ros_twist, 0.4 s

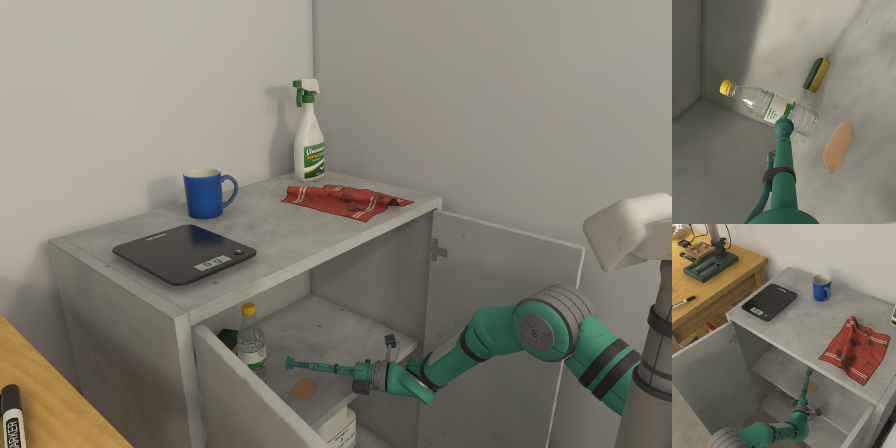R 549 546 77, 33 94 -4, 52 -21 -83, 40. Camera -422 500 790, 93 -7 -35, -7 -100 0

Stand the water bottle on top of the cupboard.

twist: {linear: {x: 0.019, y: 0.057, z: 0.000}, angular: {x: 0.00, y: 0.00, z: 0.00}}
gripper: {position: 0.000}
